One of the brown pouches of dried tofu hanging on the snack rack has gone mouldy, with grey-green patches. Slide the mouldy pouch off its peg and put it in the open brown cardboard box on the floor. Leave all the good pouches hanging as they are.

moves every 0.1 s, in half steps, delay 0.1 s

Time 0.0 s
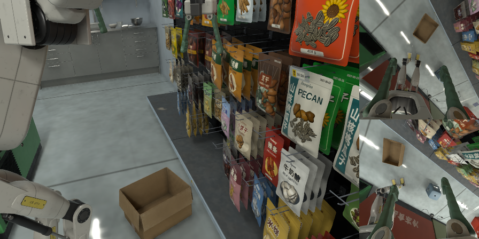C526 R517544478500600500588500453124e486448413 L404527534500600500588500453124e329437543

hold
E499490
E498465
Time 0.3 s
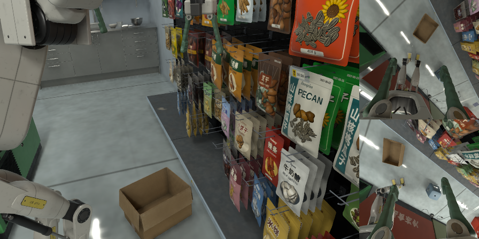C526 R517544478500600500588500453124e486448413 L404527534500600500588500453124e329437543

E496435
E495413
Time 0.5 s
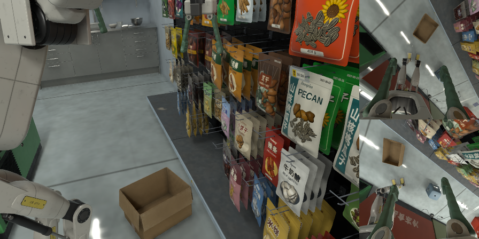C526 R517544478500600500588500453124e486448413 L404527534500600500588500453124e329437543

E495412
E497433
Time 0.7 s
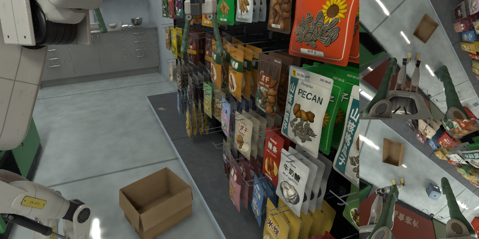C526 R517544478500600500588500453124e486448413 L404527534500600500588500453124e329437543

hold
hold
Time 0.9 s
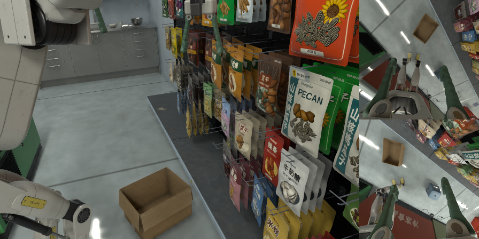C526 R517544478500600500588500453124e486448413 L404527534500600500588500453124e329437543

hold
hold
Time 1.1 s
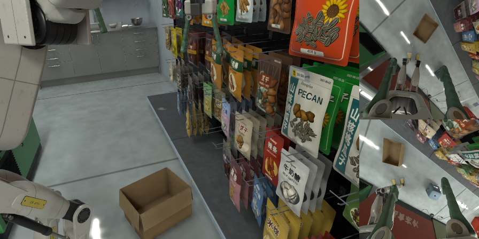C526 R517544478500600500588500453124e486448413 L404527534500600500588500453124e329437543

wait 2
R501502503502500501460
R505510519511502500460
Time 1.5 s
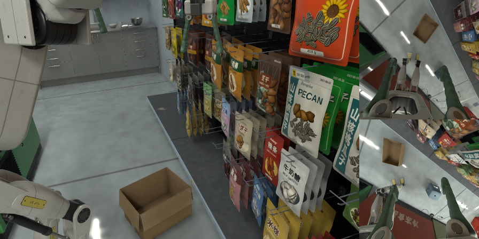C526 R517544478500600500588500453124e486448413 L404527534500600500588500453124e329437543

R512518538522504499460
R516522555531506498466
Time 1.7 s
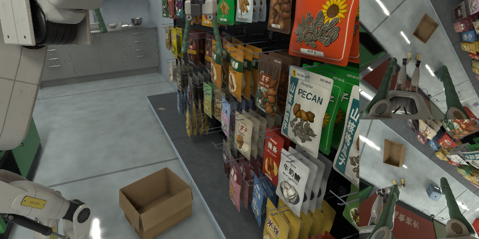C526 R517545479500600503588502453114e487450411 L404527534500600500588500453124e329437543

R515524565538506499500
R516524570539508499500
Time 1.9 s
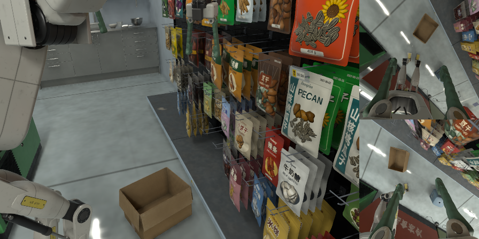C526 R519548487501599517587508451081e491459404 L404527534500600500588500453124e329437543

R517524572539508499500
R516524574540510498500
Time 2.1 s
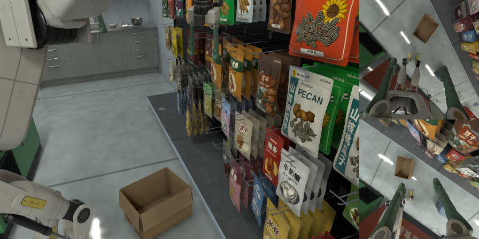C526 R521550494501595531585515450080e495467400 L404527534500600500588500453124e329437543

R516524574540510498500
R518522575539510499500
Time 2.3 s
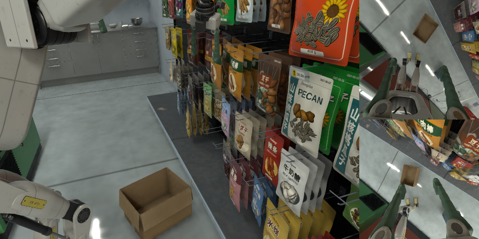C526 R523553502503590544584522450080e498477397 L404527534500600500588500453124e329437543

R518522575539512499500
R516520574539512499500
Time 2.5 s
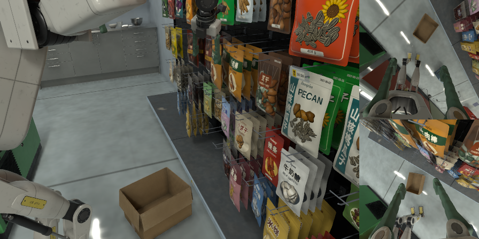C526 R524555508505585553582527450080e499482396 L404527534500600500588500453124e329437543

R512518573538512499500
R512514568538514499500
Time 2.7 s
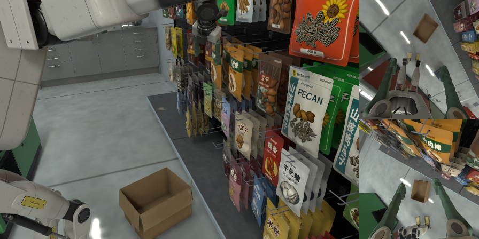C526 R526557516507576564580534451080e501492394 L404527534500600500588500453124e329437543

R514512565538516499500
R513508560539516499500
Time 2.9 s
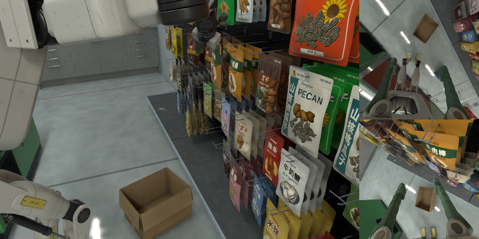C526 R527559525512565575577542452080e502505393 L404527534500600500588500453124e329437543

R515502552538516499500
R512498542538516499500
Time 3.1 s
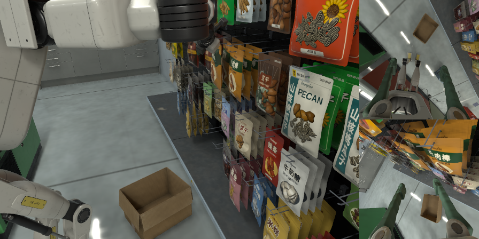C526 R529559531516554583574549454080e502519392 L404527534500600500588500453124e329437543

R513492532538518499500
R510490517539518501500
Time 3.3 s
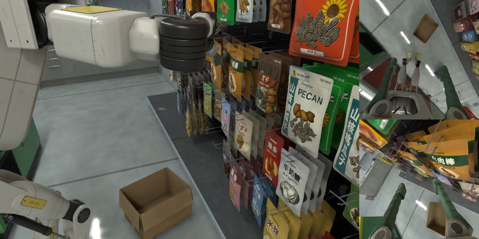C526 R530559534520545587573553456080e501524392 L404527534500600500588500453124e329437543

R511486505539516501500
R509484493536516502500
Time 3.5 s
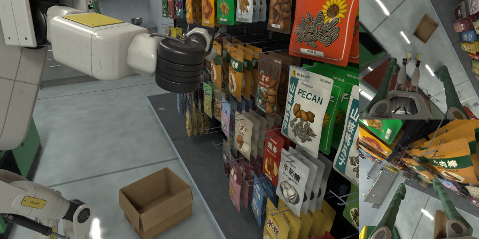C526 R531557537527530592569561460080e495541390 L404527534500600500588500453124e329437543

R509482484538516503500
R512478477538516503500
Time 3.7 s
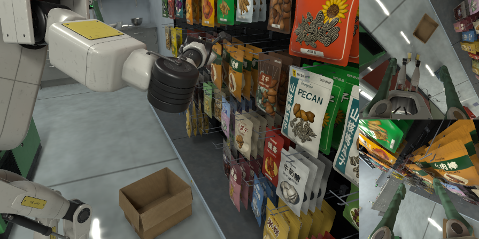C526 R532556536531521593567565463080e493546389 L404527534500600500588500453124e329437543

R513478471536516502500
R511474464537518501500
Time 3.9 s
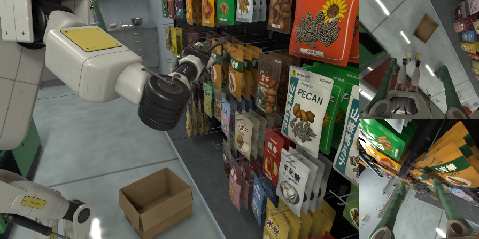C526 R533554534536509593563571469080e487555387 L404527534500600500588500453124e329437543

R512474457539518501500e433576493
R514474452536518502500e434568498
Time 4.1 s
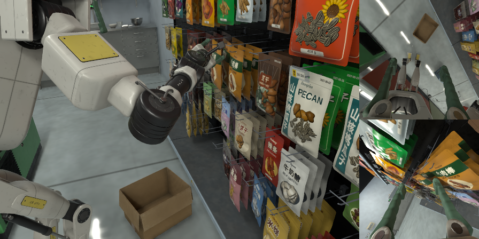C526 R535551530542497591561575474080e480564386 L404527534500600500588500453124e329437543

R514472447536518502500e433566504
R514472443537520501500e433566510
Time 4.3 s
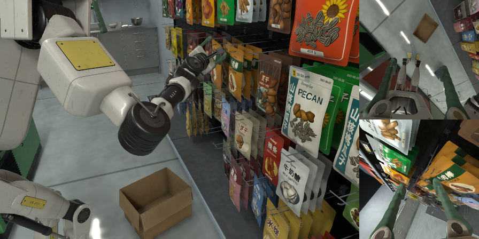C526 R537548523549484586558579482080e470574386 L404527534500600500588500453124e329437543

R514474441537520501500e432562517
R513472440535520500500
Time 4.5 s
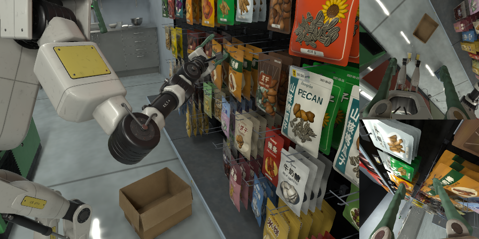C526 R538545518553475581557581487080e466577386 L404527534500600500588500453124e329437543

R511472439535520500500
R512474438535522500500
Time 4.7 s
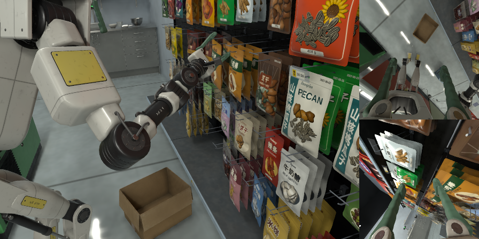C526 R539542512559466573556582493080e459583388 L404527534500600500588500453124e329436543

R512472436535522500500
R510472437535522500500
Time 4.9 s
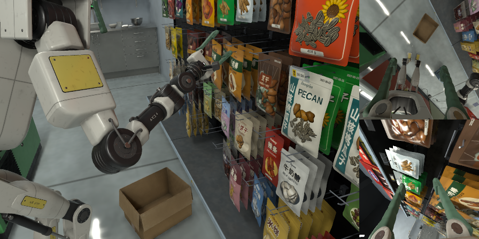C526 R541539503566455561556583501080e450591393 L404527534500600500588500453124e329437543

R510474437535522500500
R510474437533520499500
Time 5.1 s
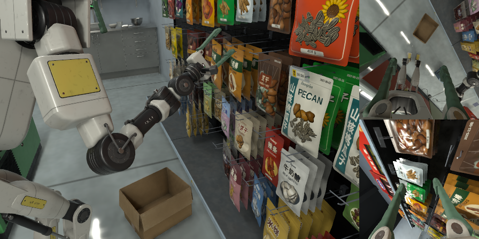C526 R541537498569450552556583505080e447593396 L404527534500600500588500453124e329437543

R508476440531520498500
R506480446527518498500
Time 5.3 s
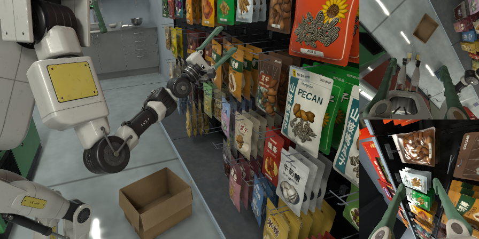C526 R542534492572444541557582511080e443597401 L404527534500600500588500453124e329437543

R504486456522516499500
R502494475513510499500
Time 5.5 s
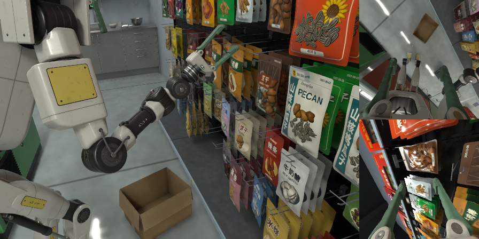C526 R543531484575440528558580516080e438600408 L404527534500600500588500453124e329437543

R501498492
hold
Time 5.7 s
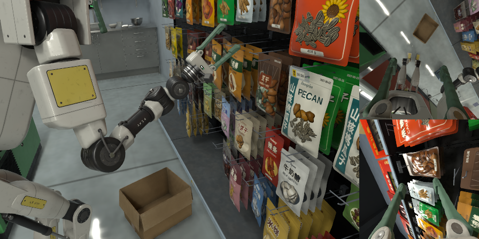C526 R543531482575439523559579518080e437601409 L404527534500600500588500453124e329437543

R500500500
hold
R499504502 L500504500
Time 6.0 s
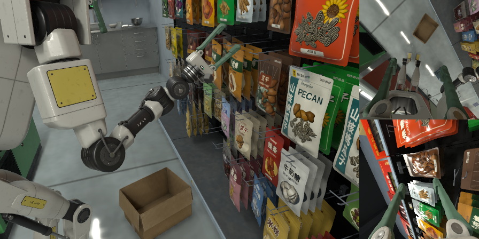C526 R543531482575438523559579518080e437601410 L404527534500600500588500453124e329437543

R499512502e498514504 L500512500e502514505
R500522500e495524507 L500520500e503526508
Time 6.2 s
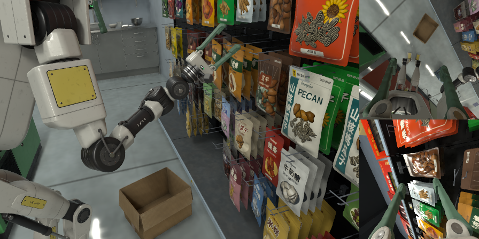C526 R543531482575438523559579518080e437602410 L404528534500600500588500453124e329438544

R502528501e492532508 L499528502e503534512
R500530500e492536508 L502530501500500500500e505538513
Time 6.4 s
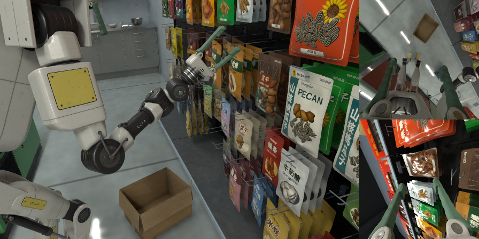C526 R543534482576439523559579517080e437603410 L404530534500600500588500453124e330440544

R500538500e492542508 L500538500e508548517
R500544500e491544507 L500544500e507552518
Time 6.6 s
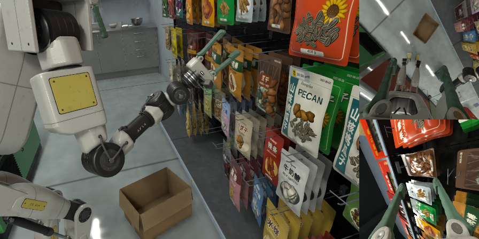C526 R543537482575439523559579518080e436607411 L404533534500600500588500453124e330444546

R500550500e489544506 L500550500e508554521
R500550500e489544506 L500552500e508554521
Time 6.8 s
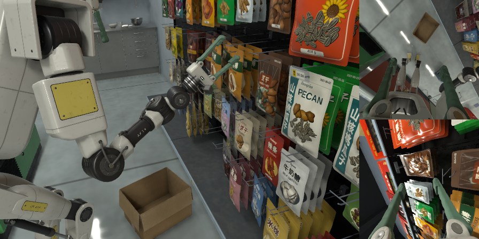C526 R543542483575439523559579518080e435612412 L404538534500600500588500453124e331449548

R500546500e491542505 L500548500e507552518
R500542500e494540504 L500542500e507548514
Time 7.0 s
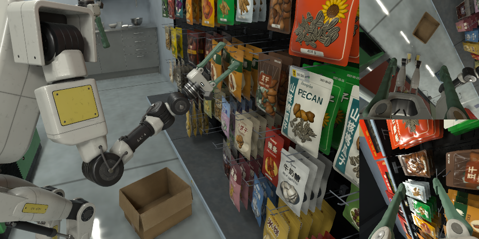C526 R543547483575439523559579518080e433616412 L404544534500600500588500453124e332455550

R500540500e494540504 L500540500e506546511
R500540500e494540504 L500540500e506546511
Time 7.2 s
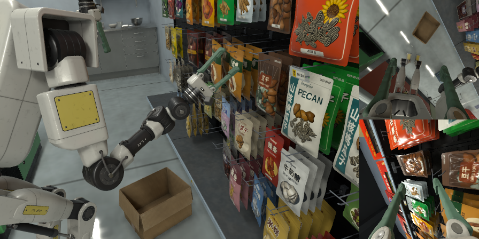C526 R543553483575438523559579518080e432623413 L404550534500600500588500453124e333463553

R500538500e497540503 L500538500e506546511
R500540500e497540503 L500540500e505548513
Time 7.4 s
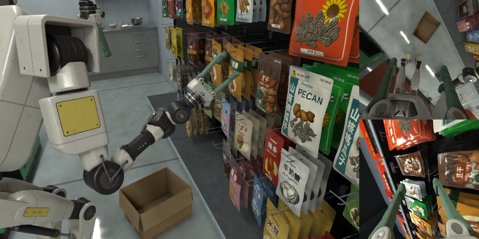C526 R543556483575439523559579518080e432625413 L404553535500600500588500453124e333465553

R500544500e494540504 L500544500e507548514
R500542500e494540504 L500544500e507548514
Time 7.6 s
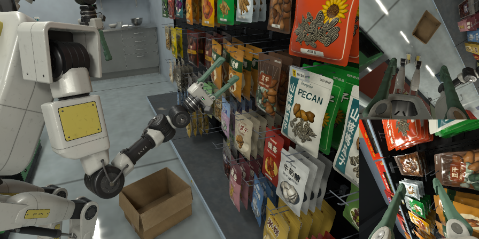C526 R543562483575439523559579518080e432631414 L404558535500600500588500453124e334473556

R500540500e497540503 L500540500e506546511
R500538500e497540503 L500538500e506546511
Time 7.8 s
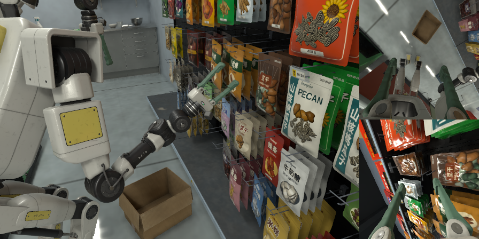C526 R543566483575438523559579518080e431636414 L404563534500600500588500453124e335478557

R500540500e497540503 L502538501e506546511
R502544501e497540503 L502544501e509550515
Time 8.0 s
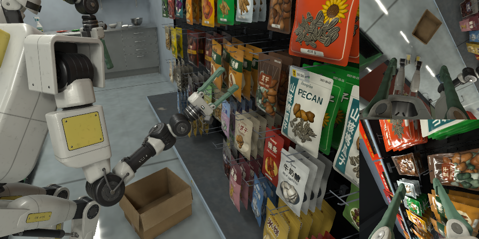C526 R543570483575438523559579518080e431640415 L404567535500600500588500453124e335483558

R502544501e497540503 L500544500e508550517
R500542500e497540503 L500542500e509550515
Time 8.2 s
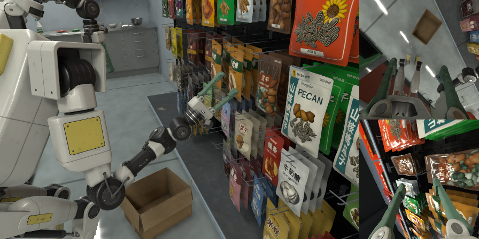C526 R544574483575439523559579518080e431642415 L405571535500600500588500453124e336486559

R500540500e497542503 L500540500e507548514
R500540500e497542503 L499542502499500502500e507550514
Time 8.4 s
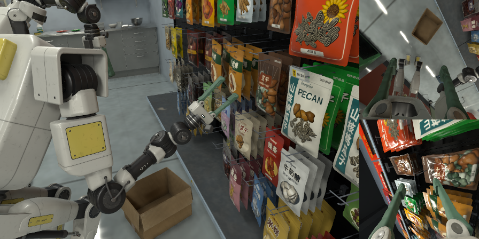C526 R544578483575439523559579518080e430646415 L405575535500600500588500453124e337491561

R500538500e498542504 L501544503497500501500e509550515
R500542500e497542503 L503550503497500501500e510554517
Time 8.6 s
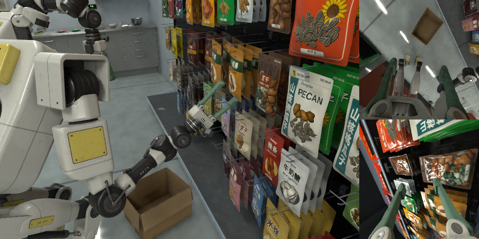C526 R544584483575439523559579518080e430653416 L405581535500600499588500453124e338499563

R499542502e497544503 L504554506497500501500e510554517
R499544502e496544505 L503558508497500503500e510556517
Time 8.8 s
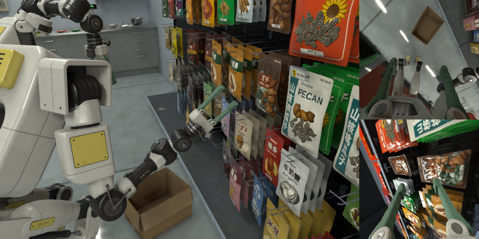C526 R544588483575439523559579518080e430658416 L405586535499600498588500453124e339505565

R502542501e498544504 L503554508497500503500e510556517
R500542500e498544504 L503556508495500502500e509556519
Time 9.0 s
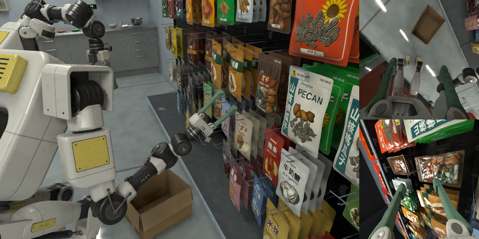C526 R543592483575439523559579518080e429660416 L405591536499600497588500453124e340508566

R500540500e498544504 L505558509e509558519
R500540500e498544504 L505558509497500503500e511558520
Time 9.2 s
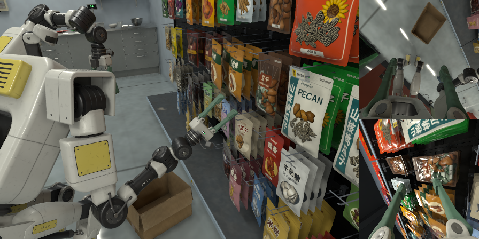C526 R544596483575439523559579518080e429665417 L406597537498600496588500453124e340514568

R500538500e498544504 L505554509497500503500e510556517
R500540500e498544504 L505556509495500502500e509556519
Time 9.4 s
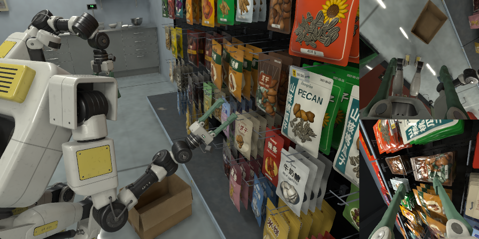C526 R544601483575439523559579518080e429669417 L406603538497600494588500453124e342520570

R500540500e498544504 L503558508e508558521
R500540500e498544504 L505560509497500501500e511558520
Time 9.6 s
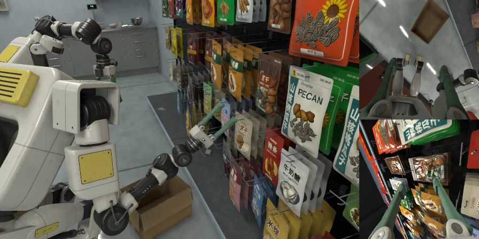C526 R544606483575439523559579518080e429676417 L407610539496600492589500453124e343529573

R500540500e498544504 L505556509497500503500e510556517
R501538498e498544506 L505554509497500503500e510554517
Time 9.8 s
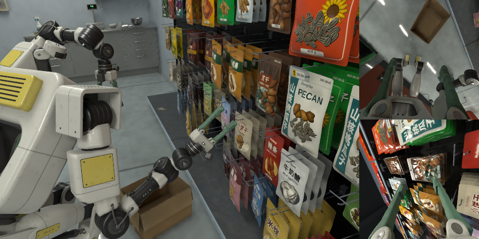C526 R544609483575438523559579518080e429679418 L407615540496600492589500453124e344532574

R501536498e498544506 L503552508497500501500e508554517
R498532499e500544504 L504546506497500501500e506550516
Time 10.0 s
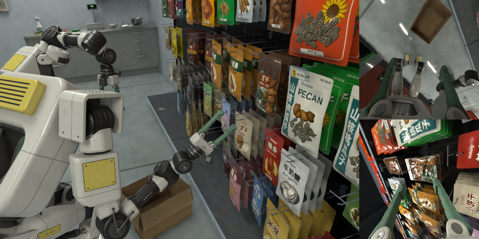C526 R544613483575439523559579518080e428683418 L408621541495599490589500453124e345538576

R498526499e502542505 L502536505497500501500e504542511
R501518498e500530504 L503524503e503530508
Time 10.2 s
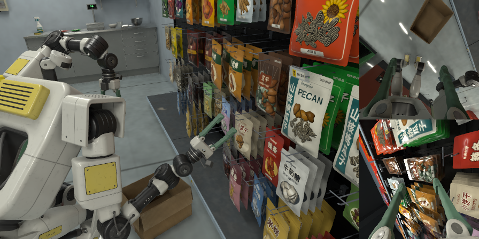C526 R543617483575439523559579518080e429690419 L408627541494599489589500454124e346546578

R501510498e498516506 L501514503
R498504499e497504503
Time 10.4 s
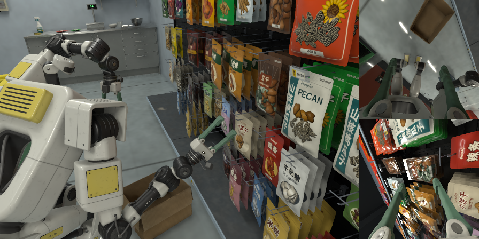C526 R544619482575438523559579518080e429692419 L408629542494599489589500453124e346547579

L500504500
hold
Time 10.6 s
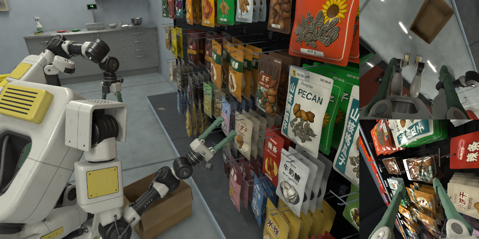C526 R543619482575438523559579518080e428692420 L408629542494599489588500453124e346548579

hold
L500502500
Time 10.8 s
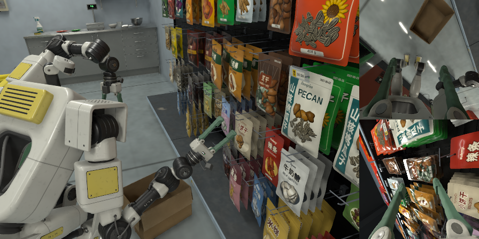C526 R543619482575438523559579518080e428692419 L408630542494599489589500453124e346548579

R506500502
R532494512
